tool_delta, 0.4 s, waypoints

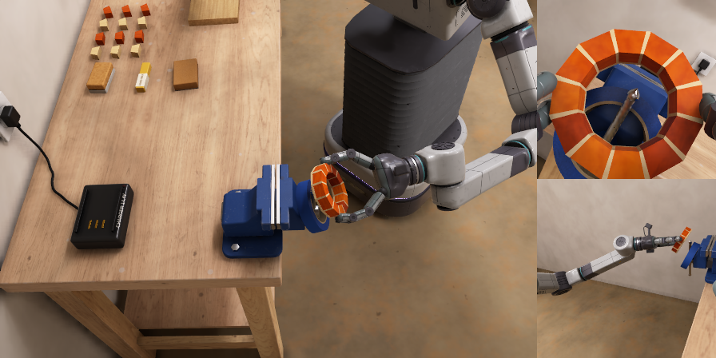R -61 648 1109, 51 7 -85, -85 12 -50, 126, tips 0 -75 146, 12 74 147, -12 74 147. L 64 849 547, -96 -4 -26, -22 -41 88, 100, tips 0 60 146, 12 -57 147, -12 -58 147. Camera 978, -7 82 56, 100 8 0

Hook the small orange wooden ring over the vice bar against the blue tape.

R500500500500500500500 L492500509499503500485t500472500i500522500m500521500
